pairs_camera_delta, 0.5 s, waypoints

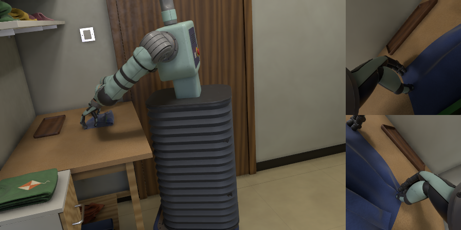R -460 -7 1825, 9 94 31, -98 15 -16, 5, tips 13 31 104, 17 48 105, 3 50 105. L -440 56 1629, 10 94 31, 98 -15 16, 35, tips 12 -16 104, 18 -63 105, 3 -63 105. Base. Camera 534, -11 -94 -32

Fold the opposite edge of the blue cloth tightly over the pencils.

R: position x=+0 y=+1 z=+1 rotation rx=+0.0 ry=+0.0 rz=-0.1 grip=+1 thumb thumb_x=+0 thumb_y=+0 thumb_z=+0 index index_x=+0 index_y=+0 index_z=+0 middle middle_x=+0 middle_y=+0 middle_z=+0 | L: position x=+3 y=+2 z=+1 rotation rx=+0.0 ry=+0.0 rz=+0.0 grip=-13 thumb thumb_x=+1 thumb_y=-8 thumb_z=-1 index index_x=+0 index_y=+6 index_z=-1 middle middle_x=+0 middle_y=+3 middle_z=-1
